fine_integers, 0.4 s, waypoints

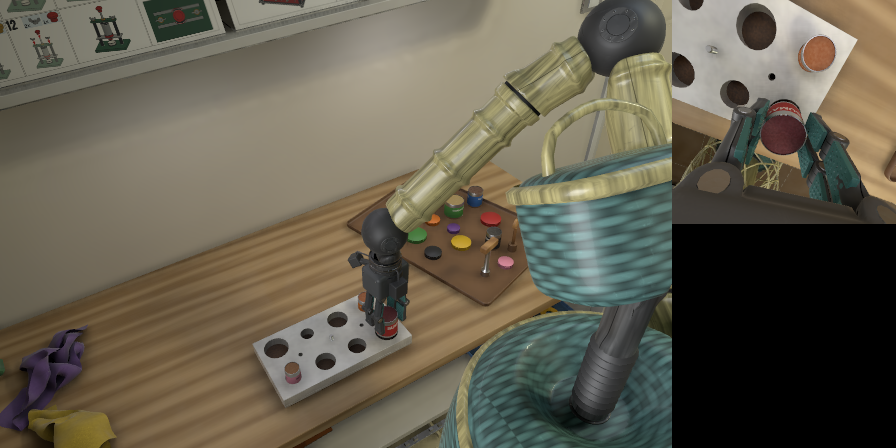R 514 54 81, 0 0 -100, 30 -95 0, 46. Camera -193 346 949, 75 -21 -63, -32 -94 -7
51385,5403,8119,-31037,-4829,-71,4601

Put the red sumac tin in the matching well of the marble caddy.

51420,5422,6073,-31039,-4834,-86,3663
